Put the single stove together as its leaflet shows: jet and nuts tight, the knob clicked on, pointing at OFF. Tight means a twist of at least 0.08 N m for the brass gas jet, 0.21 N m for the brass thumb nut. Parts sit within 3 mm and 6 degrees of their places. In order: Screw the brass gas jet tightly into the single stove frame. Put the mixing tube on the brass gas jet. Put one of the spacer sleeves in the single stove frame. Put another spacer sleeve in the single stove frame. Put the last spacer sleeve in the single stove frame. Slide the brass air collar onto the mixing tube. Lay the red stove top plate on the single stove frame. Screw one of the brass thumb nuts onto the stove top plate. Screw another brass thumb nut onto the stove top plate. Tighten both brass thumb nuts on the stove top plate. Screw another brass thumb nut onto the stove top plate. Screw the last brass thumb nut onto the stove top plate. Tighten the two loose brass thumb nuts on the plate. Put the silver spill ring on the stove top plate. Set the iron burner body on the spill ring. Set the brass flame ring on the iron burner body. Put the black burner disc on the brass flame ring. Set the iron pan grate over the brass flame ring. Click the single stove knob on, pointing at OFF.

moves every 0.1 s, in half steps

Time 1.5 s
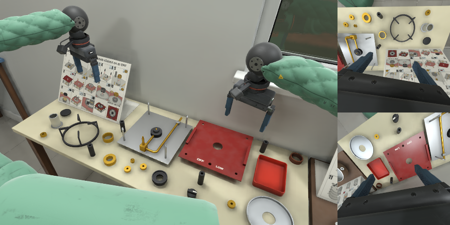C539 R560616381500600500423500564110e641577285 L417610441500600500423500564110e327564352

R501498497 L500496496
R492500497 L492502497
R479506499500498500460 L481510498
R457516502500492500460 L461528501500498500500
R430526506500488500460 L437548503500498500460
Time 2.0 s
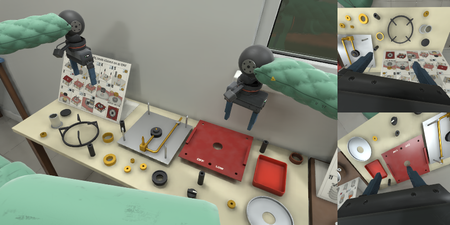C539 R555618381500600500422500562070e640578289 L413613441500600500423500564110e325564349

R407536508500486500462 L418564503500498500460
R396542509502484499500e452512573 L409570503502496499460
R392546509502484499500e447514576 L404572503503496501471
R389546508501484502500e441520581 L401574505501496502500
R389546508501482502500e436522581 L402576504
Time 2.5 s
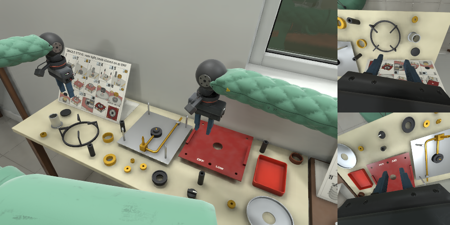C539 R525631384500600500413500549032e627581307 L386635443500600500421501561058e320566336

R390546510501482502500e431518579 L405576505501496502500
R388546511500484500500e425526581 L409572503
R390544510500484500500e425524575 L419564502500496500500
R392544509501484502500 L436556501
R390544510501482502500 L452548501
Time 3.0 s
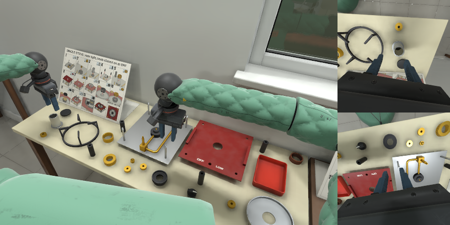C539 R495644387500600500406500535032e608585326 L364654444501600499419501559058e317568330

R390544510501482502500 L469534499503500501500
R392546509502482499500 L484522499
R401542506502484499500 L495508498
R409542507501482502500 L498502496
R428538507501486502500
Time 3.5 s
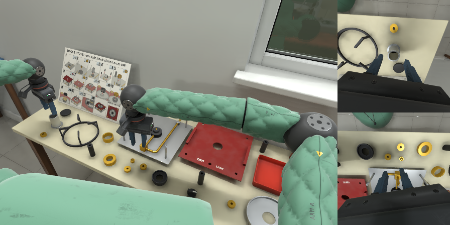C539 R468656390500600499402500519032e586592341 L361659444500600500419500559058e316569330

R446532503
R465524501
R480518500
R493510499
hold
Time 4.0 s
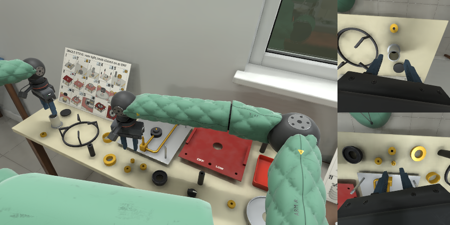C539 R461662391500600500402500518032e579596345 L361659444500600500419500559058e316569330

L501496497
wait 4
R500496496 L500492496
R499494494
hold
R501496497 L501496497
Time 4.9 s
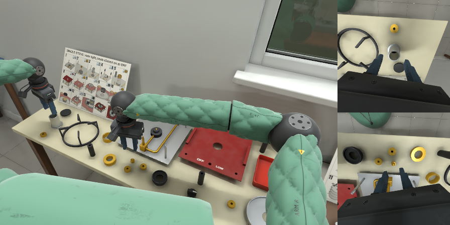C539 R461661390500600500402500518032e579596345 L361658444500600500419500559058e316569330

hold
R501498497
hold
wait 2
R501510497500496500500
R501526497500494500500
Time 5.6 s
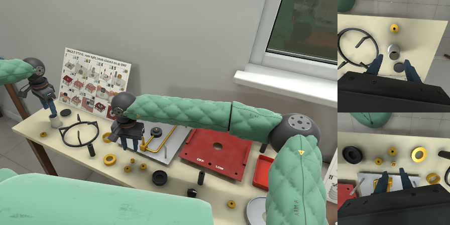C539 R461663390500600500401500516032e579597345 L361658444500600500419500559058e316569330

R501548497500492500500
R501564497502490499500
R501564497502492499500
R499552498
R501534497
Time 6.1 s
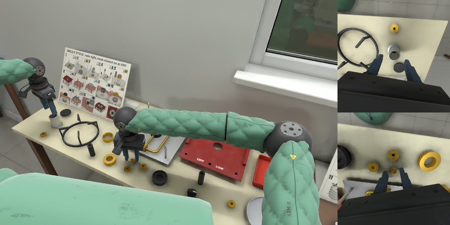C539 R461679390501600500401501511032e578605346 L361659444500600500419500559058e316569330

R501520497
hold
hold
R499496498500500500480
hold
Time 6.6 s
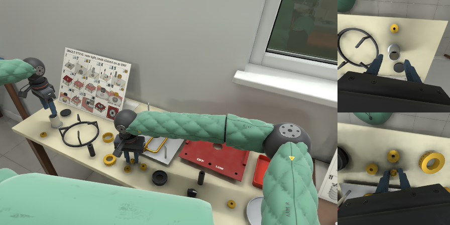C539 R461681390500600500401500511016e578606346 L361658444500600500419500559058e316569330

hold
R501498497
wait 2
R501482497
R501464497
R502434499e495468498
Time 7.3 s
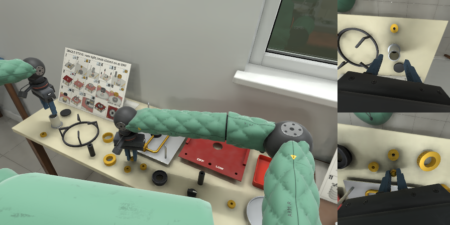C539 R462676390500600500401500511016e579604346 L361659444500600500419500559058e316569330

R504410505e496458495
R515396522500498500500e501458493
R527396543500496500500e501464493
R545420567500488500500e500478496
R556452586500480500500e498500501
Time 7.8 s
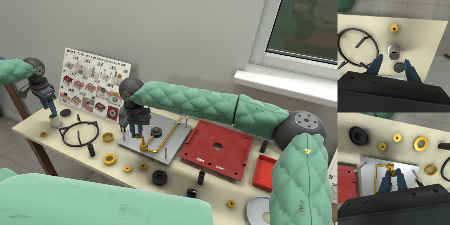C539 R469653402500600500400500504016e581593343 L361659444500600500419500559058e316568330

R563478596500478500500e495512504
R564500598502480499500
R557522588502480499500
R543536568502484499500
R531546547502488499500
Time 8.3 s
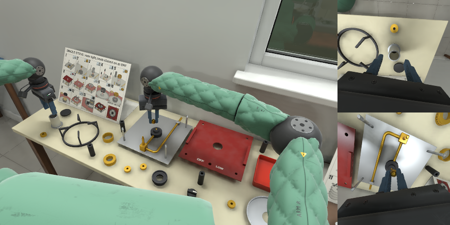C539 R483657426500600499401500487016e581599344 L361659444500600500419500559058e316568329

R518548525
R508540507502496499500
R502520499
R499508498
hold
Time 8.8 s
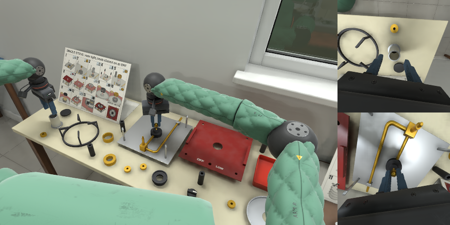C539 R485664428500600500401500484016e581603345 L361658444500600500419500559058e316568329

hold
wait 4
R500498496
R501502497
R501506497501500502500
R501508497
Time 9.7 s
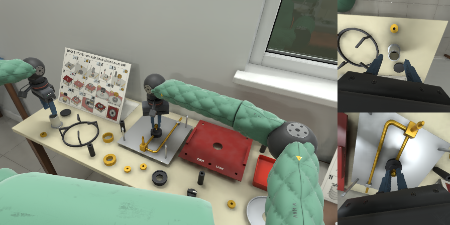C539 R485666428500600500401500484016e581604345 L361659444500600500419500559058e316568329

R501508497
R501508497
R500508496
R500508496
R501504497
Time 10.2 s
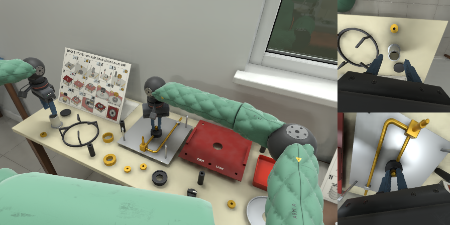C539 R485669428500600500401500485016e581606345 L361658444500600500419500559058e316568329

R499502498
hold
hold
R499502498500514500507
R499502498500532500500
R499502498500564500500
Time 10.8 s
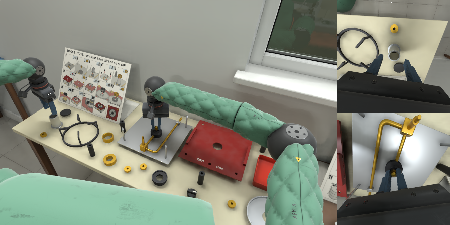C539 R485669428500600500400500501016e581606345 L361659444500600500419500559058e316568330

R499502498500596500500
R501502497500610500500
R501502497500614500500
R501502497500612500500
R501502497500612500500e483488506
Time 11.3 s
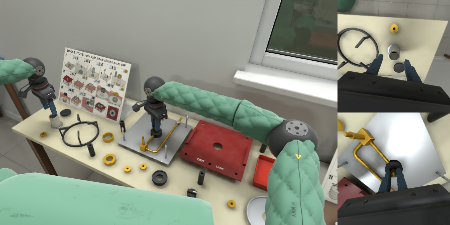C539 R484669428500600500448500585016e580602345 L361659444500600500419500559058e316568330

R501502497500614500500
R501502497500612500500
R503502496500612500500
R503502496500614500500
R503502496500614500500
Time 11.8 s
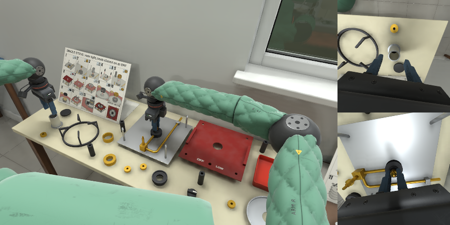C539 R484669428499600500537500593016e579597345 L361659444500600500419500559058e316568330

R502502495500614500500
R502502495498616501500e481478502
R502502495498614501500
R502502495497614499500
R502500495497606499500
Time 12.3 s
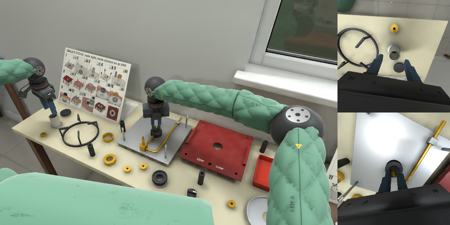C539 R485669428499600501600501504016e578590344 L361659444500600500419500559058e316568330

R499500494499580498500
R499500494499556498500
R499500494499542498500
R499500494498538501500
R499500494498538501500
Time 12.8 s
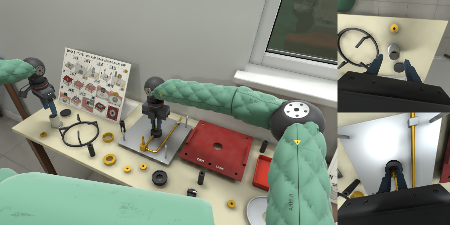C539 R485669428500600501590501457016e576585343 L361659444500600500419500559058e316568330

R499500494498542501500
R499500494500568500500
R499500494498598501500
R499500494498610501500
R497500495498606501500
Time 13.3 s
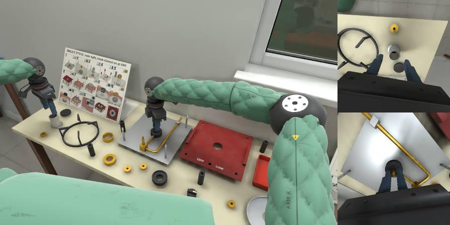C539 R485669428499600501535501406016e573579342 L361658444500600500419500559058e316568329

R498500496498582501500
R498500496500554500500
R498500496500542500500
R498500496500538500500
R498500496500538500500
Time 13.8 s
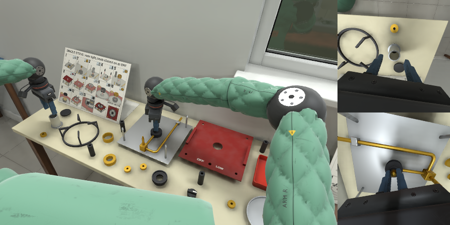C539 R485669428500600501488501401016e570574341 L361658444500600500419500559058e316568330

R498500496500534500513
R500498496500510500500
R499496494500478500500
R499496494500438500500
R500494496500410500500
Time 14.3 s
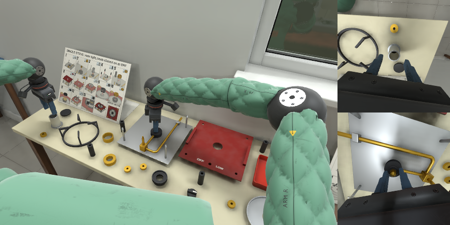C539 R485669428500600500508500400029e571575341 L361659444500600500419500559058e316568330

R501496497500396500500
R499498498500392500500
R501498497502392499500
R501496497502394499500
R501496497500394500500
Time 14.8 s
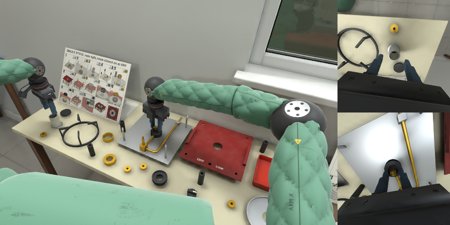C539 R485669428500600500588500452029e576584343 L361659444500600500419500559058e316568329

R501498497500394500500
R501498497502392499500
R499496498502392499500
R498498496500392500500
R498498496500392500500
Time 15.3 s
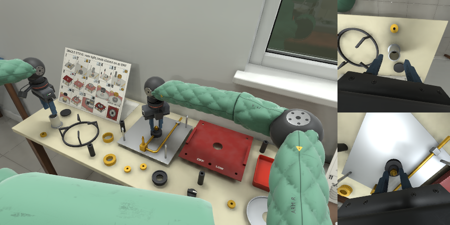C539 R485669428500600500592500539029e579593344 L361658444500600500419500559058e316568329

R501498497500394500500
R501496497502398499500
R501496497502422499500
R501498497500450500500
R499498498500464500500
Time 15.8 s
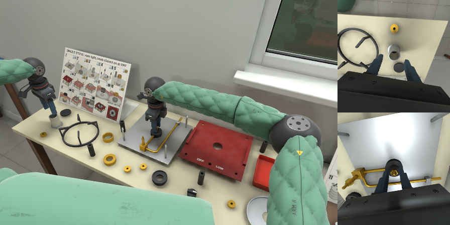C539 R485669428500600500535500594029e580598344 L361658444500600500419500559058e316568329

R499496498500466500500
R501496497500464500500
R501496497500460500500
R500496496500436500500e488514508
R500496496500410500500
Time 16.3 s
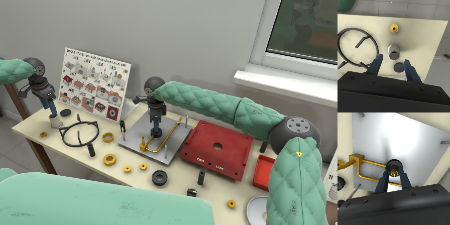C539 R485669427500600500489500599029e580599345 L361658444500600500419500559058e316568329

R501498497500396500500
R499498498500392500500
R499498498500392500500
R501496497502400499500
R501496497502422499500
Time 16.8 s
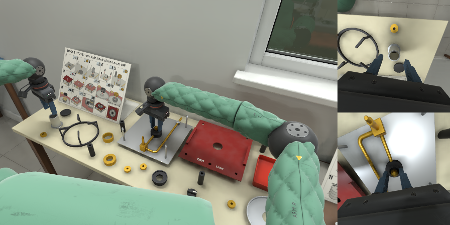C539 R485669428500600500413500549029e581604345 L361659444500600500419500559058e316568330

R501496497500448500500
R501498497500462500500
R501498497500466500500
R499496498500464500500
R499496498500460500500
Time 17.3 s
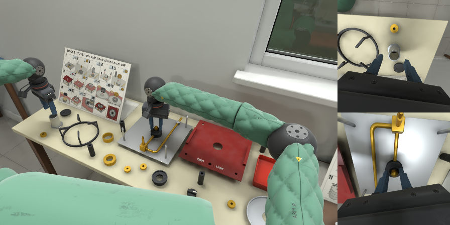C539 R485669428500600500401500514029e581606345 L361659444500600500419500559058e316568329

R501496497500436500500
R501496497500414500500
R501496497500426500500
R501498497502448499500
R501498497502462499500
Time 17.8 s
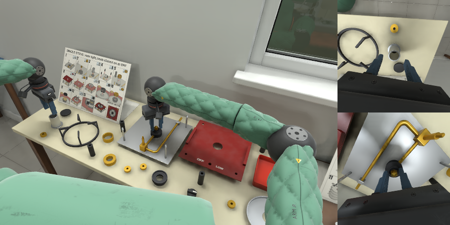C539 R485669428500600500410500456029e582607345 L361659444500600500419500559058e316568329

R498498496500466500500
R498496496500466500500
R501496497500468500500
R501496497500478500500
hold
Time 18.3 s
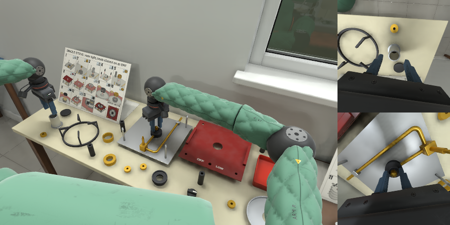C539 R485669428500600500424500435029e582608345 L361659444500600500419500559058e316568329

hold
hold
R501498497500546500484
R501498497500592500500
R501496497500610500500
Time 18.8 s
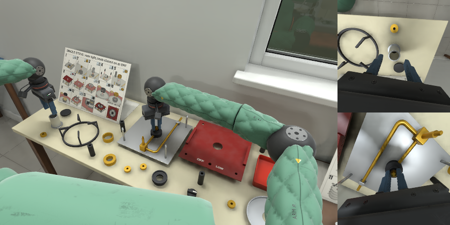C539 R485669427500600500404500473016e581608345 L361659444500600500419500559058e316568329

R499496498500612500500e485490505
R501496497500610500500
R501496497500612500500
R504496498500614500500
R504496498500606500500
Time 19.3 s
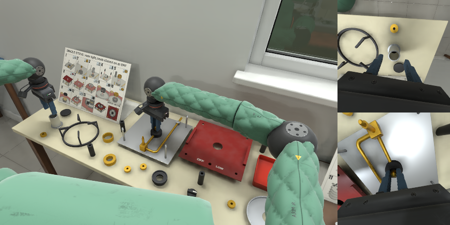C539 R484669428499600500427500569016e581604345 L361659444500600500419500559058e316568329

R504496498500582500500
R505496496502554499500
R505496496502540499500
R505496496499536498500
R505496496499536498500
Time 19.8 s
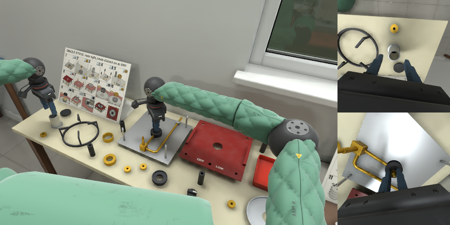C539 R484669428499600501467499594016e581602345 L361659444500600500419500559058e316568329

R505496496499538498500
R505496496499538498500
R506496495499538498500
R506496495499536498500
R506496495499536498500
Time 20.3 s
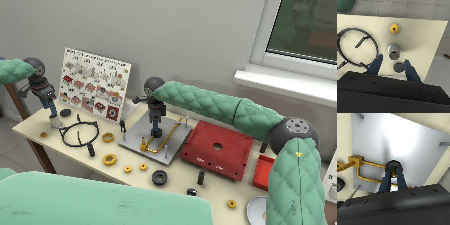C539 R484669428499600501501499600016e580600345 L361659444500600500419500559058e316568329

R506496493499536498500e485494505
R506496493497540499500e485494505
R506496493497568499500
R506496493497590499500
R506496493499578498500
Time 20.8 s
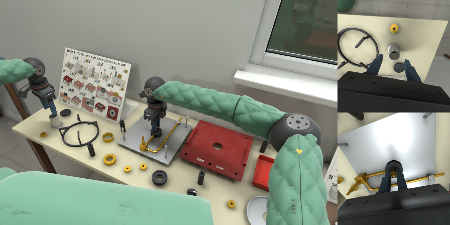C539 R484669428499600501557500582016e580597344 L361659444500600500419500559058e316568329

R501496497500500500500
hold
hold
hold
hold
R500496496500502500500
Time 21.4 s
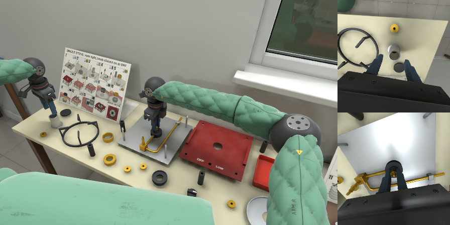C539 R484669428498600501551500586016e580597344 L361659444500600500419500559058e316568329

R502496495500518500500
R503496492500534500500
R503496492500540500500
R503496492497542499500
R503496492497540499500
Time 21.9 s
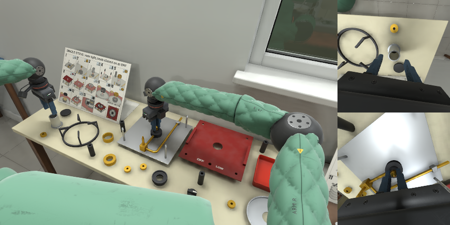C539 R484669428498600502570500572016e580595344 L361659444500600500419500559058e316568329

R503496492498534501500
R503496492498522501500
R503496492497508499500
hold
hold
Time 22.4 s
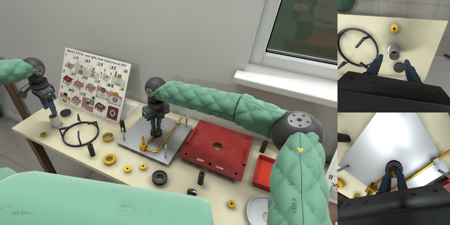C539 R484669428498600502583501556016e580595344 L361659444500600500419500559058e316568329

R503496492497516499500
R503496492497528499500
R503496492497522499500
hold
hold
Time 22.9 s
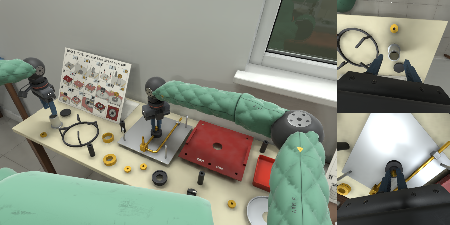C539 R484669428498600501590501543016e580594344 L361659444500600500419500559058e316568329

R502496490499514498500
R502496490497528499500
R501496493497522499500
R501496493
hold
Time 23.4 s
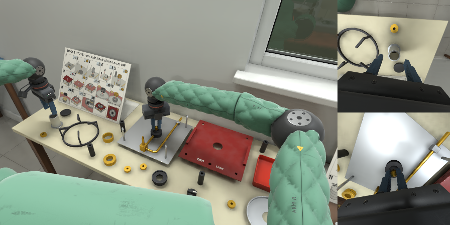C539 R485669428498600502595501530016e579593344 L361659444500600500419500559058e316568329

hold
R501496493498512501500
R501496493498532501500
R501496493497564499500
R501496493496594500500
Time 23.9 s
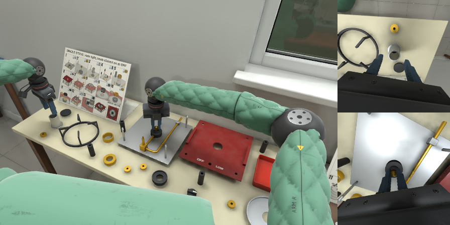C539 R485669428498600502600501506016e579591344 L361659444500600500419500559058e316568329

R501496493496610502500e477474502
R501496493498612501500
R501496493497614499500
R499496494496612500500
R499496494496612502500
